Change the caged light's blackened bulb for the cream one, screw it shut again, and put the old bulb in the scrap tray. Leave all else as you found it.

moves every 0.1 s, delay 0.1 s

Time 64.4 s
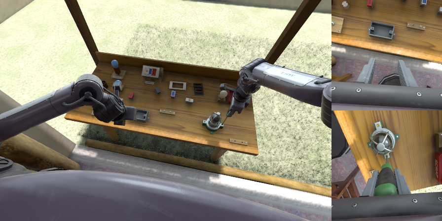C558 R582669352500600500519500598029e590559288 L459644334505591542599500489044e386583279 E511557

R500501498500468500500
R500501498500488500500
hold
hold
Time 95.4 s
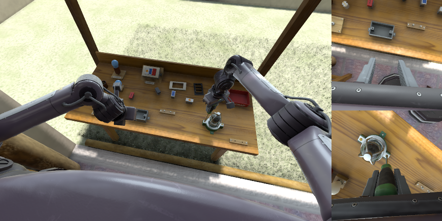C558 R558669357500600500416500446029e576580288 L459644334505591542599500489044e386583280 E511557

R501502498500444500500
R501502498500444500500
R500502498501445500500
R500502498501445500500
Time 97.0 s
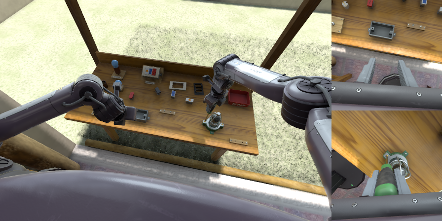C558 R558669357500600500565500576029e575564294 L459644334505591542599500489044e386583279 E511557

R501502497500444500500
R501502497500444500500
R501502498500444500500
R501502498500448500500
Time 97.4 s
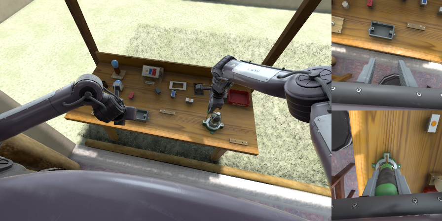C558 R558669357500600500498500600029e574560295 L459644334505591542599500489044e386583279 E511557

R501502497500468500500
R501502497500488500500
R501502498500497500500
hold
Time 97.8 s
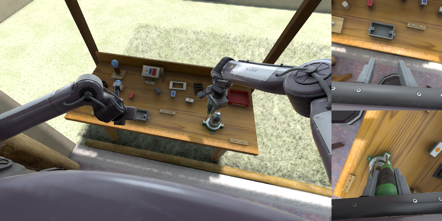C558 R558669357500600500460500592029e573557295 L459644334505591542599500489044e386583279 E511557

hold
R502499497
R502496497500503500500
R501496498500523500500
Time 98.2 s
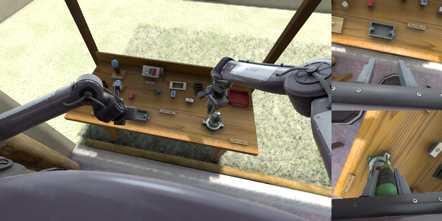C558 R558669357500600500460500592029e573557295 L459644334505591542599500489044e386583279 E511557

R501497498500544500500
R501499497500552500500
R501499498501554500500
R500499498501554500500
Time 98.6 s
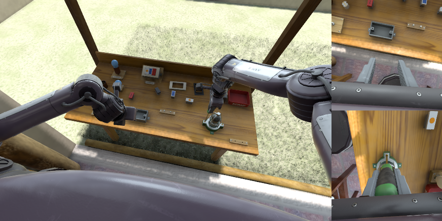C558 R558668357500600500534500594029e575561294 L459644334505591542599500489044e386583279 E511557

R501499498500554500500
R501499498500554500500
R501499498500554500500
R501499498500554500500
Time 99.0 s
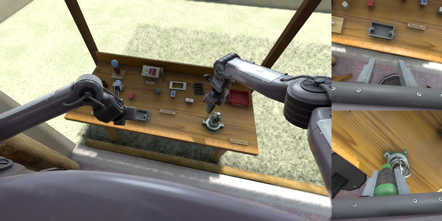C558 R558668357500600500592500538029e576566292 L459644334505591542599500489044e386583279 E511557

R501499498501554500500
R501499497501554500500
R501499498500554500500
R501499498500554500500
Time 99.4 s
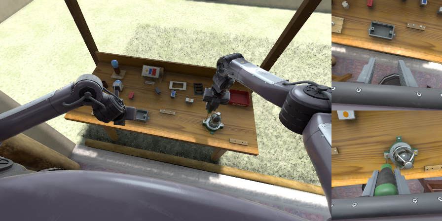C558 R558668357500600500594500467029e577569291 L459644334505591542599500489044e386583279 E511557

R500499498500554500500
R501499498500554500500
R500499497501554500500
R500499497501554500500
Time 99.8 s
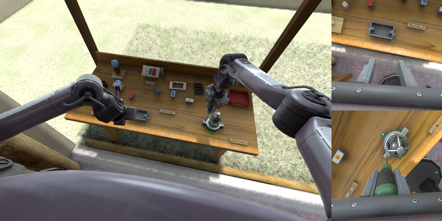C558 R558668357501600500530500405029e576574290 L459644334505591542599500489044e386583279 E511557

R501499497500555501500
R501498497500555501500
R501499497500554500500
R501499498500554500500
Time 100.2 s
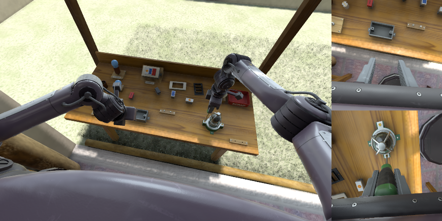C558 R558668357500600500458500409029e576577289 L459644334505591542599500489044e386583279 E511557

R500499497500554500500
R500499497500554500500
R500500497500550500500
R501502497500531500500
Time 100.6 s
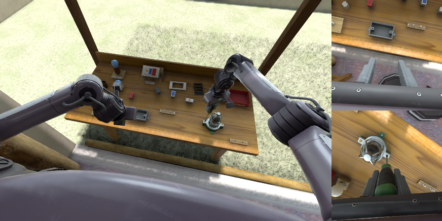C558 R558669357500600500405500469029e576580288 L459644334505591542599500489044e386583279 E511557

R501504498500507500500
R501503498500479500500
R501503498501456500500
R501503498500447500500
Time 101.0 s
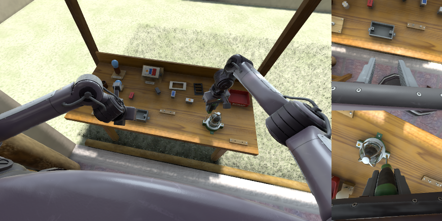C558 R558669357500600500407500464029e575580288 L459644334505591542599500489044e386583279 E511557

R501502498500445500500
R501502498500444500500
R501502498500444500500
R501502498500445500500e496490504
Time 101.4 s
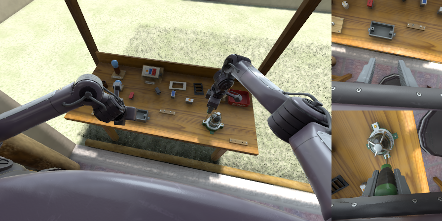C558 R558669357500600500474500404029e575577290 L459644334505591542599500489044e386583279 E511557

R501502498500445500500
R501502498500444500500
R501502498500444500500
R501502498500444500500
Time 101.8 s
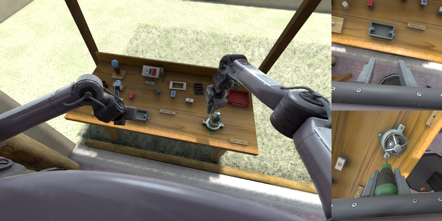C558 R558669358500600499553499415029e575573291 L459644334505591542599500489044e386583279 E511557

R501502497501445500500
R501502497501445501500
R501502498500444501500
R500502498500444500500
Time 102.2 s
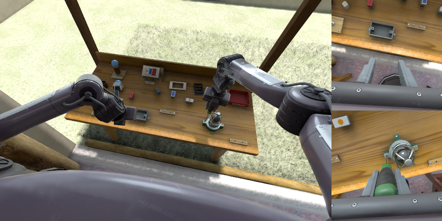C558 R558669357500600500596500472029e576571292 L459644334505591542599500489044e386583279 E511557

R500502497500444500500
R500502497500444500500
R501502497500444500500
R501502497500445500500
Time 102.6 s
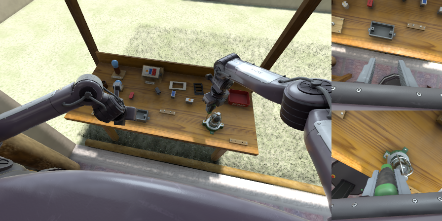C558 R558669357501600500585500553029e575567293 L459644334505591542599500489044e386583279 E511557

R501502497500445500500
R501502497500444500500
R501502498500444500500
R501502498500444500500
